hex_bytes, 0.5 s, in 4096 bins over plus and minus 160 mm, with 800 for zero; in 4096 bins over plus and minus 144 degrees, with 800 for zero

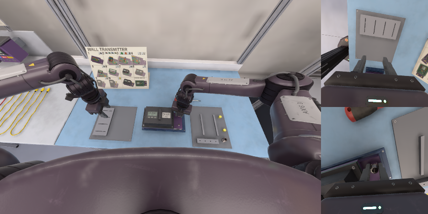R 123 642 303, 0 100 -1, 96 0 -29, 23. L -287 507 262, 1 100 0, -1 0 100, 50. Base. Head 0 60. Camera 692, 0 87 49, 100 0 0

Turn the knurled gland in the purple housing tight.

7FD805805800805B91FFF8008008008008008008C4800800800800800
